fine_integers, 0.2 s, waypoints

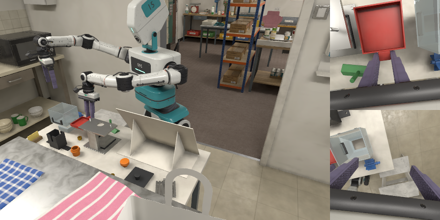R 570 -380 278, 0 0 -100, 0 -100 0, 128. L 457 -131 96, 13 5 -99, 38 -92 0, 27. Base. Camera 889 1083 810, -57 -66 -48, -76 66 0
57017,-38009,27768,-31413,2,1,12800,45658,-13094,9638,-30522,-6045,-2104,2683,0,0,0

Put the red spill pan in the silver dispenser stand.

57013,-37978,27780,-31417,4,1,12800,42741,-8816,7024,-30535,-6044,-2036,128,-7,3,1
